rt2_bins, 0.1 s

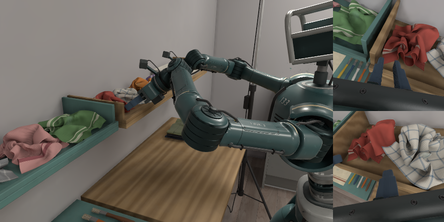R 597 35 1213, 69 39 -61, 49 -87 0, 0. L 597 203 1214, 78 12 -61, 16 -99 0, 21. Base. Camera 138 973 1509, 37 -87 -33, -92 -39 1

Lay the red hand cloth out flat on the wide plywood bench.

0 128 128 128 128 128 128 255 128 128 128 128 129 128 206 128 128 128
